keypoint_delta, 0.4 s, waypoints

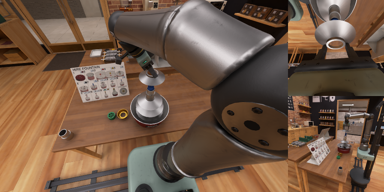R 42 285 393, 51 85 15, -29 0 96, 61. Base. Camera 710, 0 77 64, 100 0 0

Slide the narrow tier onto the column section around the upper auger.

R499586502497500507503501488 B500500500
